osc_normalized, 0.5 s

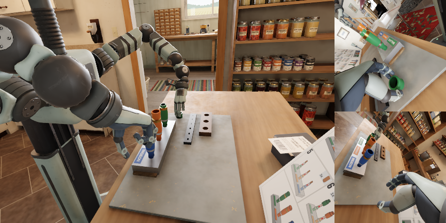R 430 -273 216, 0 0 -100, 58 82 0, 39, tips 13 13 104, 20 65 105, 6 65 105, -8 33 56. L 428 239 35, 0 0 -100, -3 100 0, 39, tips 12 -13 105, 20 -65 106, 5 -65 105, -9 -34 55. Base. Camera 582 -566 460, -23 86 -45, 97 22 -8

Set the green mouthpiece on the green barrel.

[0.000, 0.000, 0.000, 0.000, 0.000, 0.000, 0.02, 0.000, 0.000, 0.000, 0.000, 0.000, 0.000, 0.000, 0.000, 0.000, 0.000, 0.000, 0.000, 0.000, 0.002, -0.026, 0.000, 0.000, 0.000, 0.04, 0.000, 0.000, 0.000, 0.000, 0.000, 0.000, 0.000, 0.000, 0.000, 0.000, 0.000, 0.000, 0.000, 0.000, 0.000]
